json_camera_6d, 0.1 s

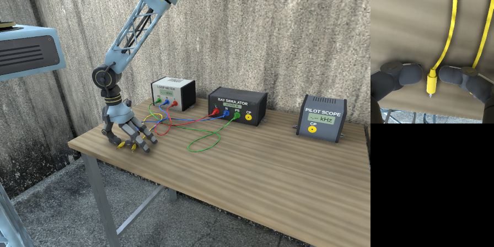R -244 81 927, 8 89 45, 94 8 -34, 19, tips 0 -24 156, 30 122 159, 0 19 159, -30 122 159. Camera 489, -5 -89 -46
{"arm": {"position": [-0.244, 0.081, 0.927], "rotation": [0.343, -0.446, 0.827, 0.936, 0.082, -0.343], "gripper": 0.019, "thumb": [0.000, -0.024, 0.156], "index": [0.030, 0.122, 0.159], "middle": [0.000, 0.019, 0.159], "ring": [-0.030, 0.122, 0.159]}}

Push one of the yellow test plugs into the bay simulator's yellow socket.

{"arm": {"position": [-0.243, 0.082, 0.928], "rotation": [0.343, -0.446, 0.826, 0.935, 0.078, -0.346], "gripper": 0.013, "thumb": [0.000, -0.021, 0.156], "index": [0.030, 0.121, 0.160], "middle": [0.000, 0.017, 0.158], "ring": [-0.030, 0.120, 0.161]}}
